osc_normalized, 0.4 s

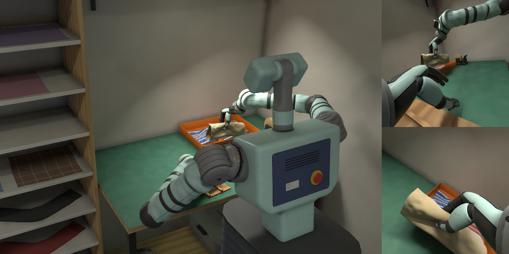R 650 -170 134, 1 30 -95, 100 0 1, 8, tips 12 23 105, 17 44 106, 2 43 105. L 443 -31 69, -10 -70 -71, -79 49 -37, 45, tips 13 -11 105, 18 -68 106, 3 -68 105. Base. Camera -845 845 1013, 78 -44 -44, -48 -87 2

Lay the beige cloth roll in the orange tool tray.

[0.170, -0.010, -0.010, 0.000, 0.000, 0.000, 1.00, 0.000, 0.000, 0.000, 0.000, 0.000, 0.000, 0.000, 0.000, 0.000, 0.000, 0.000, 0.000, 0.000, 0.000, 0.000, -0.11, 0.000, 0.000, 0.000, 0.000, 0.000, 0.000, 0.000, 0.000, 0.000, 0.000, 0.000, 0.000]
